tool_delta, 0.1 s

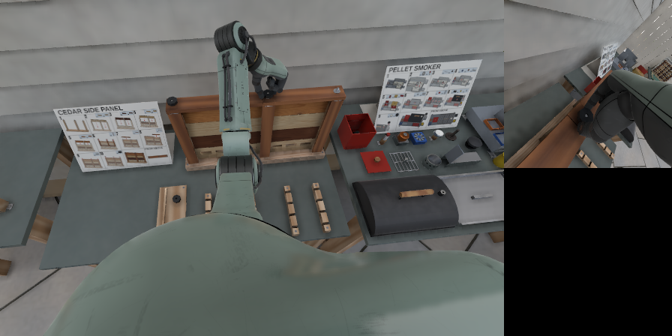R 56 597 648, 0 100 0, 93 0 38, 16, tips 19 32 148, 21 79 150, 8 54 75, -13 52 67. Base. Head -24 60. Camera 1688, 0 87 50, 100 0 0

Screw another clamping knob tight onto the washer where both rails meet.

R499500498501500503486t501500500i500500501m500500500r500500500 B500500500
